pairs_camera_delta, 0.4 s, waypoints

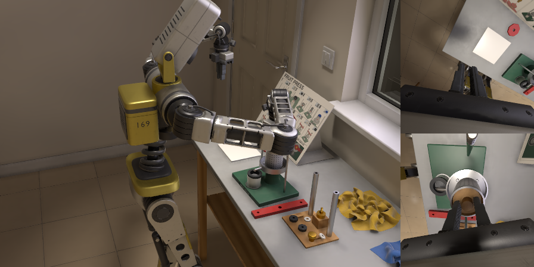R 291 49 1760, 0 87 49, 78 -31 54, 26. L 92 -255 2020, 0 88 48, 61 38 -70, 12. Base. Camera 1074, -1 -88 -48

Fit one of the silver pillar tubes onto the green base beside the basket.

R: position x=+0 y=-10 z=-5 rotation rx=+0.0 ry=-0.1 rz=-0.1 grip=+6 | L: position x=+0 y=+0 z=+0 | base forward=+0 left=+0 turn_left=+0.0
